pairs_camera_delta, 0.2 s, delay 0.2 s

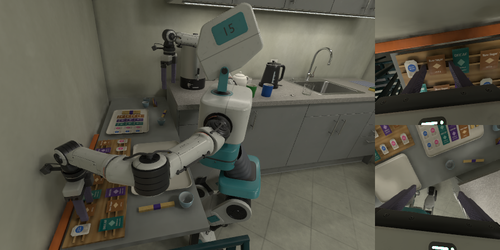R -110 -245 1106, -5 88 48, 31 -44 84, 128. L -375 311 693, -5 87 48, -22 -48 85, 68. Base. Camera 650, 5 -88 -48

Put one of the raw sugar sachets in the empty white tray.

R: position x=+0 y=+0 z=+0 | L: position x=+0 y=-5 z=-3 grip=-17 | base forward=+0 left=+0 turn_left=+0.0
